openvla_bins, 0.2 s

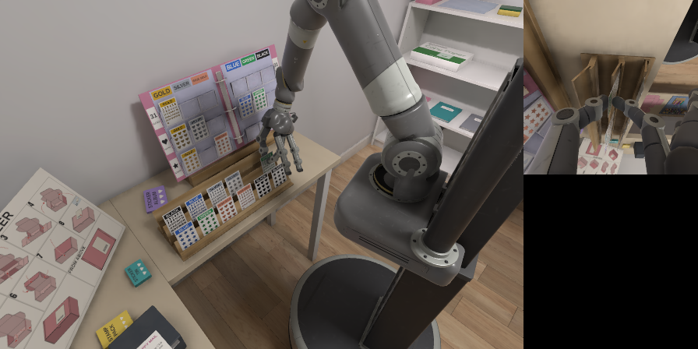R 21 -66 1081, -25 85 47, 67 50 -55, 3, tips 0 -14 176, 30 125 157, 0 12 178, -30 124 157. Base. Camera 1558, -3 -73 -68

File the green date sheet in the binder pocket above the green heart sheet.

128 128 128 128 128 128 0 128 130 128 128 128 128 128 126 128 128 128 128 128 128 128
